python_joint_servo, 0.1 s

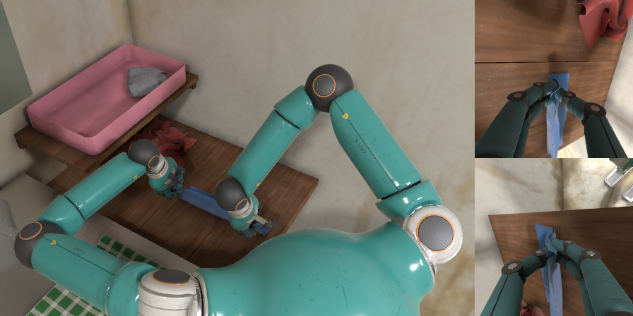R joints 141 19 -116 114 -81 66 161, 376 -22 889, 29 -34 -89, -59 67 -45, 0, tips 0 -9 145, 12 4 146, -12 4 147. L joints 75 61 -52 105 -105 68 10, 555 140 890, 31 -33 -89, 60 -66 45, 0, tips 0 9 145, 12 -4 147, -12 -3 147. Torso joints 441. Base. Camera -352 259 1848, 70 -22 -68, -29 -96 2
right.servo_j([2.467, 0.338, -2.023, 1.992, -1.417, 1.156, 2.808])
right.gripper.move(0.000)
right.move_thumb(0.000, -0.009, 0.145)
right.move_index(0.012, 0.004, 0.146)
right.move_middle(-0.012, 0.004, 0.147)
left.servo_j([1.308, 1.071, -0.916, 1.829, -1.833, 1.183, 0.172])
left.gripper.move(0.000)
left.move_thumb(0.000, 0.009, 0.145)
left.move_index(0.012, -0.004, 0.147)
left.move_middle(-0.012, -0.003, 0.147)
torso.move(0.441)
base.move(0.000, 0.000, 0.000)

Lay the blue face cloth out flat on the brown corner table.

right.servo_j([2.435, 0.222, -2.004, 1.950, -1.424, 1.153, 2.892])
right.gripper.move(0.001)
right.move_thumb(0.000, 0.008, 0.137)
right.move_index(0.012, -0.007, 0.141)
right.move_middle(-0.012, -0.009, 0.141)
left.servo_j([1.210, 1.146, -0.911, 1.904, -1.854, 1.121, 0.163])
left.move_thumb(0.000, -0.007, 0.138)
left.move_index(0.012, 0.007, 0.141)
left.move_middle(-0.012, 0.011, 0.140)
